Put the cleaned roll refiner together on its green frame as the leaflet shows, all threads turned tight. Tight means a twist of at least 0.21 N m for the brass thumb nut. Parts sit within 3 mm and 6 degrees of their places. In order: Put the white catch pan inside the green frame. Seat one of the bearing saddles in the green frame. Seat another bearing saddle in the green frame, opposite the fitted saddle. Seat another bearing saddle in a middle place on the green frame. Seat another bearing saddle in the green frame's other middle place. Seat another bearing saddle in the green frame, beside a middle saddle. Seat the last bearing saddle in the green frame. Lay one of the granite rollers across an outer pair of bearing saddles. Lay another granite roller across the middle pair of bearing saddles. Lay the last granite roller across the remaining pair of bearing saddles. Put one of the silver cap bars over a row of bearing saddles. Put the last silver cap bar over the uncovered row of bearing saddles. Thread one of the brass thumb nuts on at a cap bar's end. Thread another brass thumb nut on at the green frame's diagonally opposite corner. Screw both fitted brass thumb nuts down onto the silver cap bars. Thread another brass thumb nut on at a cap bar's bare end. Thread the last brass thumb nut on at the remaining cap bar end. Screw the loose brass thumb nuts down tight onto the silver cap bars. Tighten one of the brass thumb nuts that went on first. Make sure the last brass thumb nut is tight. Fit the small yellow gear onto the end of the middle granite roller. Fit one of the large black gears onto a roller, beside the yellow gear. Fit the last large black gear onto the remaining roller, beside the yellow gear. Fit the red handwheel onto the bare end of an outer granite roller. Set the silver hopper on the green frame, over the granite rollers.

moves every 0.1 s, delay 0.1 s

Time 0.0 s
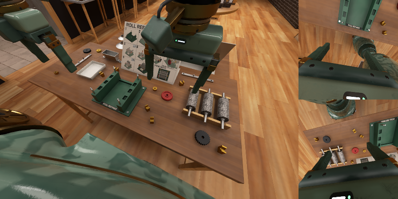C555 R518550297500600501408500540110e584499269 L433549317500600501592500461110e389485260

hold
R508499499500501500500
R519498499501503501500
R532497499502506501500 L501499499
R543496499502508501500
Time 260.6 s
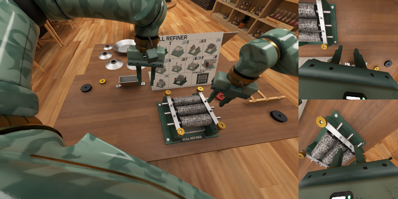C555 R572589306500600501597501475035e620528252 L498572322499599483401497488036e425514326

R502500482500453500500 L484487522497452500500
R503501482500452500500 L484487523498452499500
R503501482500452500500 L483488523498453499500
R502502482500453501500 L483488524498453498500e476494485
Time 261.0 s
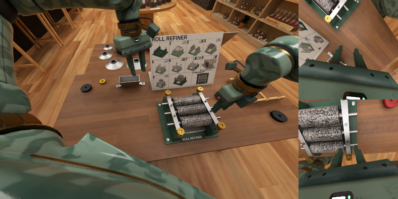C555 R573589299500600500593500538035e623526248 L492567331512598482428496430036e415513322

R502504481499454501500 L483487525499452498500
R503505481500457500500 L482486526500453498500
R503506482500462500500 L481486527500453497500
R502506486500471500500 L481486528500453497500
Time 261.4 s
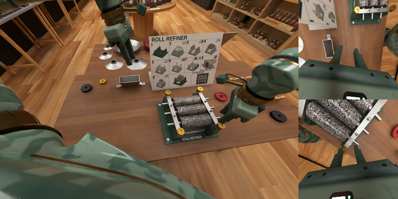C555 R574591292500600500547500588035e626524242 L484562343524597493493495400036e405511316

R501505490500479500500 L479486529501453497500
R501503493499487500500 L477485530501453497500
R501501496499494500500 L476484531502454497500e492502494
R500501498500497500500 L476484531502457498500e496503498
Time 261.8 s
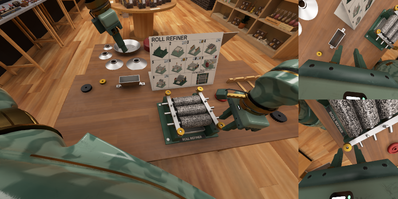C555 R575594287500600500514500599035e627524240 L474556356527595513560494420036e399511310

L477486529502462499500
L480488524502470499500e501498500
L485490518502479500500e503499502
R500499500 L490494512501487500500
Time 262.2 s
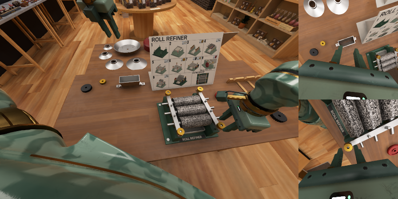C555 R575594286500600500512500599035e627524239 L463549369517594529595493469036e398511310

L495496506501493500500
L498498502
L499499500
L499500499500500500500
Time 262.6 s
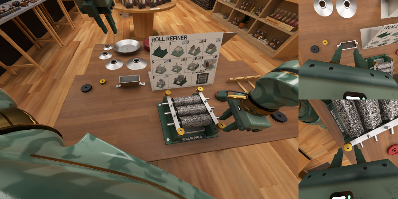C555 R575594286500600500512500599035e627524239 L461548372514594531597493478036e399510310

hold
L500499499
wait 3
R499505499
R498511499
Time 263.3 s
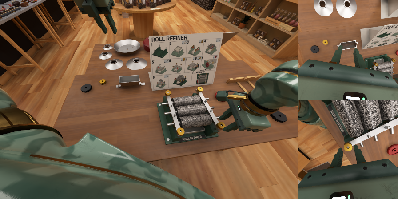C555 R575594286500600500512500599035e627524239 L461548372514594531597493478036e399510310

R499512499
R500509499 L500500500
R500505500
hold
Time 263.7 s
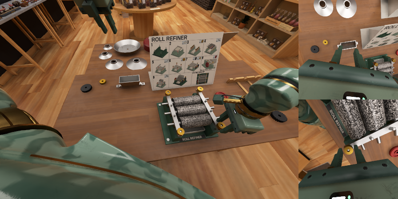C555 R574598286500600500512500599035e627527240 L461548372514594531597493478036e399510310

hold
hold
R500499499500521500465
R500499499500541500500
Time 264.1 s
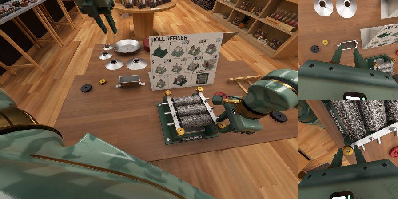C555 R574599286500600500516500599035e627527240 L461548372514594531597493478036e399510310

R500500499500548500500
R500500499500549499500
R500500500500549499500
R500500500500549499500
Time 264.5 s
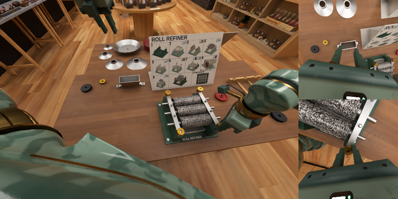C555 R574599286500600500577500563025e628530240 L461548372514594531597493478036e399510310

R500500500500549500500
R500500500500549499500
R500500500500549499500
R500500500500550499500
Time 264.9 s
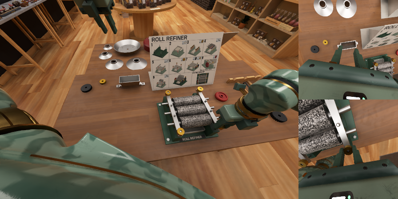C555 R574599286500600500600500495025e629535239 L461548372514594531597493478036e399510310

R500500500500550500500
R500500500500549500500
R500500500500549499500
R500500500500550499500
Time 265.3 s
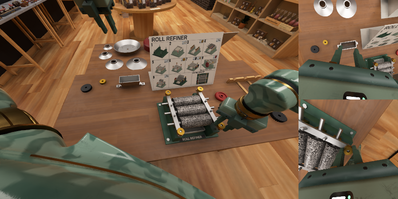C555 R574599286500600500570500429025e629540239 L461548372514594531597493478036e399510310

R500500500499550500500
R500500499499547500500e500508499
R500500499500530500500
hold
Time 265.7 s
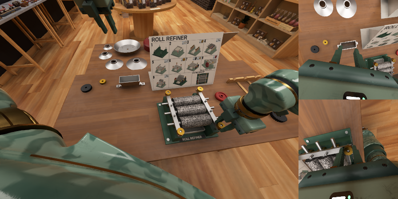C555 R574599286500600500510500401025e629544239 L461548372514594531597493478036e399510310

hold
hold
R500500499499524499500
R500500499499542499500
